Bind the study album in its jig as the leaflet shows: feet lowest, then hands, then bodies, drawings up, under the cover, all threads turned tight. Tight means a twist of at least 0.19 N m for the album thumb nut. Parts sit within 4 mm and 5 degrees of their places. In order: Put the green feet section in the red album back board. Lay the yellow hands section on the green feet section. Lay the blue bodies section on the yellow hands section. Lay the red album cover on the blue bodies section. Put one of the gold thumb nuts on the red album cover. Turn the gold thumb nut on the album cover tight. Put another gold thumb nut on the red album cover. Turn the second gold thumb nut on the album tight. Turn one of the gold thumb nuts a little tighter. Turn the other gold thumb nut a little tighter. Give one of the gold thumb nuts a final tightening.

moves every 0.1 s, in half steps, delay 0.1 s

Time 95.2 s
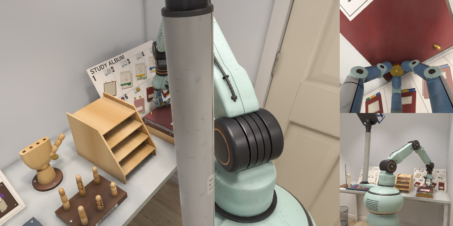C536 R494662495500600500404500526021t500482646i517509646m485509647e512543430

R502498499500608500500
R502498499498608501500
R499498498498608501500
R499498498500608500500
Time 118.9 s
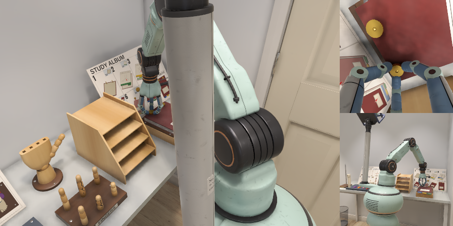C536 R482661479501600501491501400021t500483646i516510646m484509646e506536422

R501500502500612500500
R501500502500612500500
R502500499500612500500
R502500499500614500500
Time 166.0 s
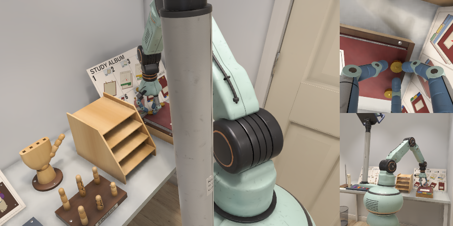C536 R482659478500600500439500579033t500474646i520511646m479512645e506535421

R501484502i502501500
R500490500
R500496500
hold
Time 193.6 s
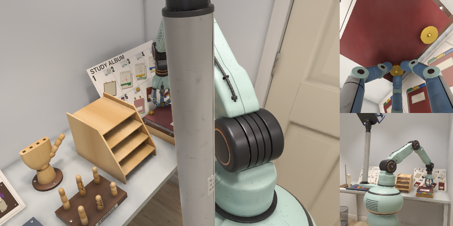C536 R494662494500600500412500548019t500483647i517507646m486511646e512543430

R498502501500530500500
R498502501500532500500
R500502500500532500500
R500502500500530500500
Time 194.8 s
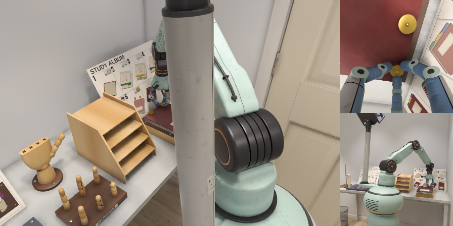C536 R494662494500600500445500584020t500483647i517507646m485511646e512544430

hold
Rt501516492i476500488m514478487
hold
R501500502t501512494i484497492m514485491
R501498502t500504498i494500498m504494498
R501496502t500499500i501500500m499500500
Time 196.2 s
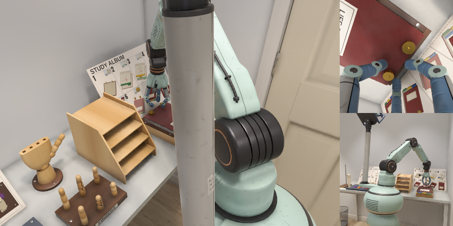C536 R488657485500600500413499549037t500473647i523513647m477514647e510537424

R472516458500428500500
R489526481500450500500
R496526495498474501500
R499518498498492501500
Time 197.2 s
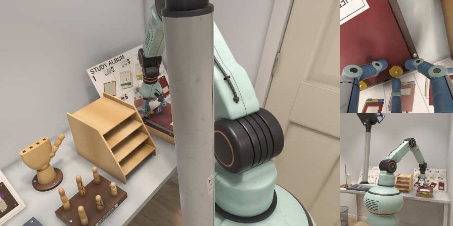C536 R483662478500600500400500501037t500473647i523513647m477513647e506537422

R501500502t500505500i495498500m504497500
R501500502500502500500t500505500i495498500m505498500
R500500500500512500500t500505500i496497500m505498500
R500502500500524500500t500505500i496497500m505498500
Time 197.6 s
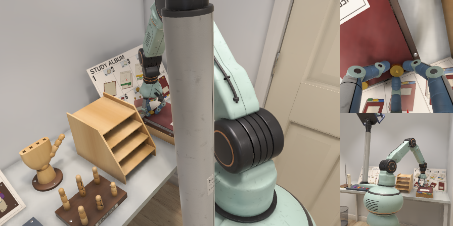C536 R483662478500600500400500502027t500479647i518511647m481510647e506537422

R500502500500530500500i500500499m501500500
R500502500500530500500t500506497i491496496m507495496
R500502500500530500500t500512494i483492491m514490491
R500502500500530500500t500516491i477489487m519486487
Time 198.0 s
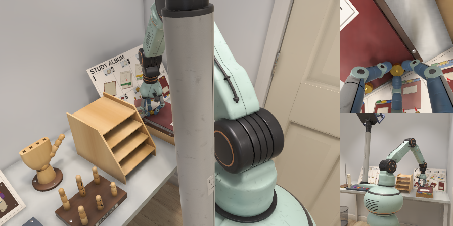C536 R483662479500600500402500522022t500482647i518509647m484511647e506537422

R500502500500530500500
R500500500500530500500i477492488m517486489
R499500498500532500500m516485489
R499500498500530500500i476495488
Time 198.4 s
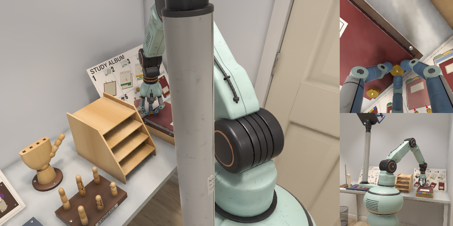C536 R483662479500600500410500543020t500483646i518506646m487512645e506537422

R497500500500518500500m514483489
Ri475497488m513481489
hold
Ri476499489m513480489
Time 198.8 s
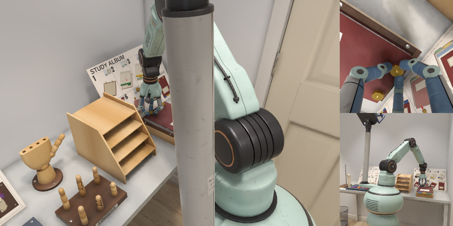C536 R483662478500600500417500555020t500483646i517505646m487513646e506537422

R501500502500502500500
R501500502500510500500i476500489m513479489
R500500503500518500500
R500500503500522500500t501515492i475501488m513477488
R501500502500520500500
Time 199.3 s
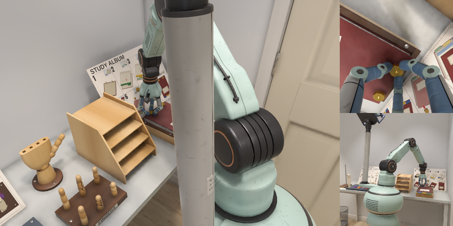C536 R482662478500600500420500560020t500483646i517505646m486513646e506537422

R500500503500512500500t501515492i474503488m512476488
R500500503t501514493m516482488
hold
hold
Rt500507497i486500495m509491495
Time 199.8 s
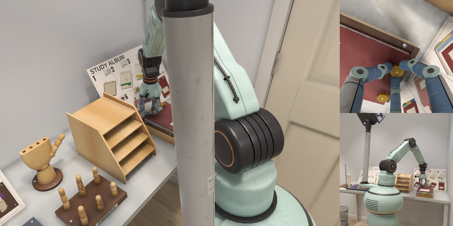C536 R483662478500600500426500567020t500483646i518504646m483508646e506537422

Rt500499500i499500500m500499500
R500498503t500498500i502501500m498501500
Rt500496500i503503500m496502500
R500500503500502500500t500490500i508509500m491505500
Rt500478500i519516500m482511500
Ri517515500m485510500
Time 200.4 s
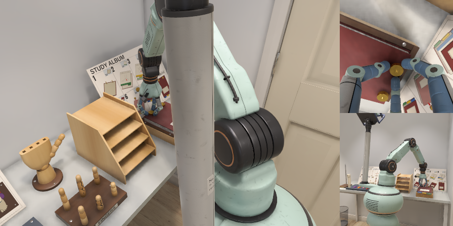C536 R483662479500600500426500568033t500476646i523509646m477511646e506537422

Rt500487500i510509500
Rm496504500
hold
hold
R500498500
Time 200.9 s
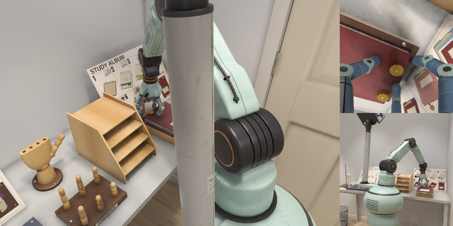C536 R483662479500600500426500568066t500459646i536520646m465520646e506537422

R500488500
R500472500
R503454497
R506438495
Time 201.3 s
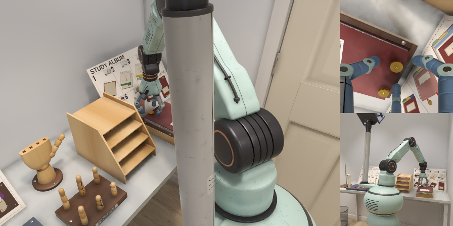C536 R483658479500600500426500568066t500459646i536520646m465520646e506535421

R511426491
R518412487
R528408481
R541412470
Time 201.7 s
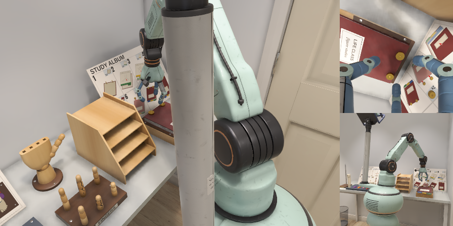C536 R486640476500600500426500568066t500459646i536520646m465520646e510525414

R548422464
R555432460
R552448463
R539462472
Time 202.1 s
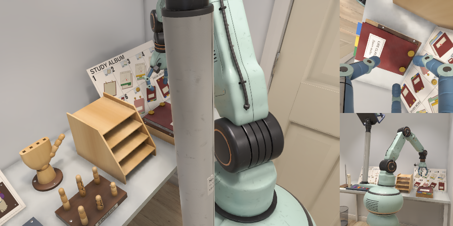C536 R497624468500600500426499568066t500459646i536520646m465520646e518513401

R523478483
R510490494
hold
hold
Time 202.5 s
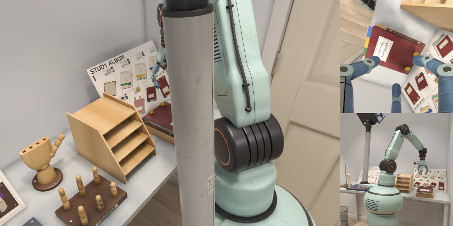C536 R501620465500600500426500568066t500459646i536520646m465520646e522509395

hold
hold
hold
hold
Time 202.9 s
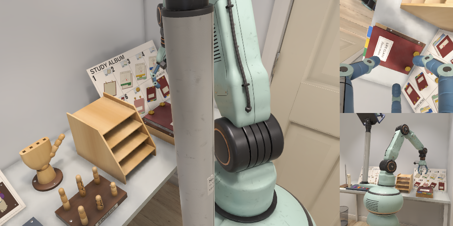C536 R501620465500600500426500568066t500459646i536520646m465520646e522509395

hold
hold
hold
hold
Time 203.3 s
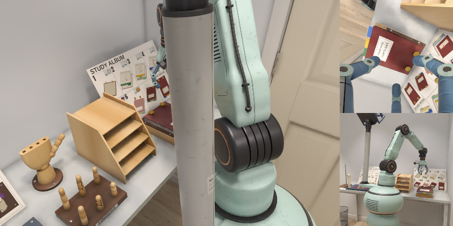C536 R501620465500600500426500568066t500459646i536520646m465520646e522509395

done
